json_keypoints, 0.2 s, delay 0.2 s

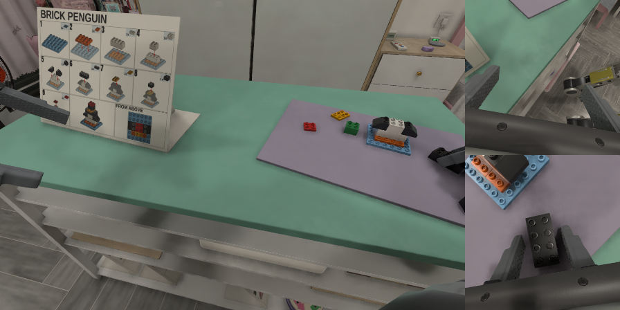R 248 -627 29, 50 4 -87, 8 -100 0, 49. L 413 100 181, -8 -78 -62, -99 16 -7, 110. Base. Camera 117 -33 355, 68 -30 -67, -40 -92 0
{"right": {"points": [188.4, -631.4, 133.3, 245.4, -592.2, 29.2, 250.9, -661.5, 29.4]}, "left": {"points": [423.0, 193.7, 255.2, 349.4, 109.8, 176.7, 477.5, 89.5, 185.8]}, "base": [0.0, 0.0, 0.000]}

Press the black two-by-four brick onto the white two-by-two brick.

{"right": {"points": [188.4, -631.3, 133.4, 245.9, -599.1, 29.3, 250.2, -654.4, 29.4]}}
